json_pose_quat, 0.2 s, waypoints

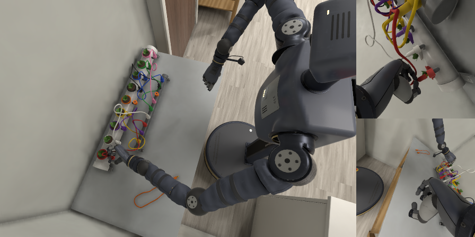R 309 -205 140, 0 0 -100, 35 94 0, 11, tips 18 28 106, 18 66 108, 6 43 74, -10 40 66, -21 39 60. L 774 272 141, 91 38 -17, -39 92 0, 0, tips 17 -36 107, 19 -53 109, 6 -43 74, -10 -40 66, -21 -39 60. Base. Camera 346 337 1106, 11 -31 -94, -98 -19 -5
{"right": {"position": [0.309, -0.205, 0.140], "rotation": [0.002, -0.175, -0.984, 0.000], "gripper": 0.011, "thumb": [0.018, 0.028, 0.106], "index": [0.018, 0.066, 0.108], "middle": [0.006, 0.043, 0.074], "ring": [-0.010, 0.040, 0.066], "little": [-0.021, 0.039, 0.060]}, "left": {"position": [0.774, 0.272, 0.141], "rotation": [0.630, -0.151, 0.751, 0.128], "gripper": 0.000, "thumb": [0.017, -0.036, 0.107], "index": [0.019, -0.053, 0.109], "middle": [0.006, -0.043, 0.074], "ring": [-0.010, -0.040, 0.066], "little": [-0.021, -0.039, 0.060]}, "base": [0.000, 0.000, 0.000]}

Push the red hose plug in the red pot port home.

{"right": {"index": [0.018, 0.066, 0.107], "little": [-0.021, 0.039, 0.059]}, "left": {"thumb": [0.018, -0.039, 0.104], "index": [0.020, -0.049, 0.106], "middle": [0.006, -0.043, 0.073], "ring": [-0.010, -0.040, 0.065], "little": [-0.021, -0.039, 0.059]}}
